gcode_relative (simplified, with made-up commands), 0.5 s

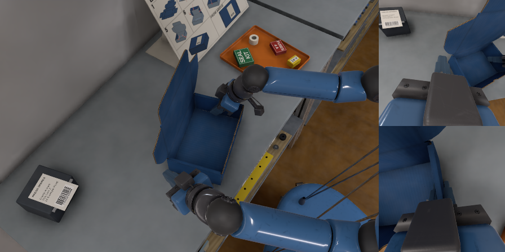R 540 -128 822, 48 1 -88, 5 -100 1, 14. L 548 201 961, 76 -38 -52, -44 -90 1, 0. Base. Camera 323 530 1818, 23 -48 -85, -92 -38 -4

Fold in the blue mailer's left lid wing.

T1 G91 G1 X0.2 Y0.3 Z0.0 A0.0 B0.0 C0.0 S9.7
T2 G91 G1 X47.8 Y-21.4 Z8.6 A-0.6 B-1.4 C-1.6 S0.0
